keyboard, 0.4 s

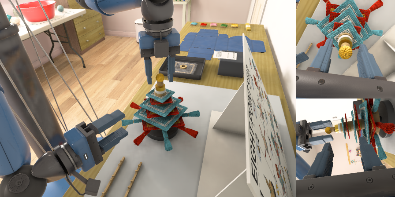R -89 335 350, 72 0 69, 0 100 0, 50. L 17 273 466, 0 100 0, 99 0 11, 47. Base. Camera 473, -3 59 80, 100 6 0

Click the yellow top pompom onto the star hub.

R> a5 r1 s6 x1 L> r11 z3
